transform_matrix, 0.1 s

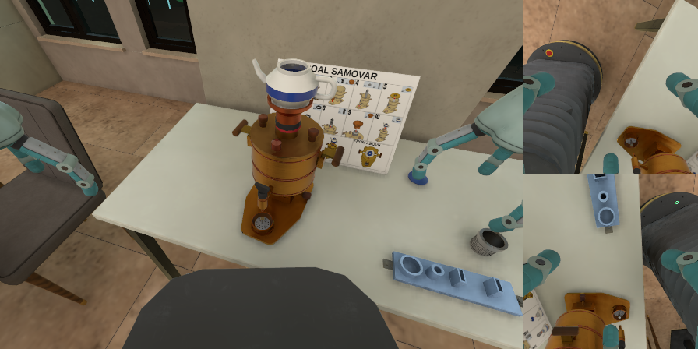R 317 -308 308, 0 0 -100, -55 84 0, 108, tips 0 -62 147, 54 31 147, -54 31 147. L 315 311 309, 0 0 -100, 81 58 0, 118, tips 0 67 147, 58 -34 147, -58 -33 147. Base. Camera 104 -3 571, 67 -1 -74, -2 -100 0
right matrix: -0.835 -0.550 0.000 0.317 -0.550 0.835 0.001 -0.308 0.000 0.001 -1.000 0.308; gripper: 0.108; thumb: 0.000 -0.062 0.147; index: 0.054 0.031 0.147; middle: -0.054 0.031 0.147
left matrix: -0.584 0.812 -0.001 0.315 0.812 0.584 -0.004 0.311 -0.002 -0.003 -1.000 0.309; gripper: 0.118; thumb: 0.000 0.067 0.147; index: 0.058 -0.034 0.147; middle: -0.058 -0.033 0.147
base: 0.000 0.000 0.000

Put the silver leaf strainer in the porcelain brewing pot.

right matrix: -0.835 -0.550 0.001 0.316 -0.550 0.835 -0.001 -0.308 -0.001 -0.001 -1.000 0.308; gripper: 0.109; thumb: 0.000 -0.063 0.147; index: 0.055 0.031 0.147
left matrix: -0.584 0.812 -0.001 0.314 0.812 0.584 -0.004 0.311 -0.002 -0.003 -1.000 0.309; gripper: 0.119; index: 0.058 -0.033 0.147
base: 0.001 -0.006 0.029
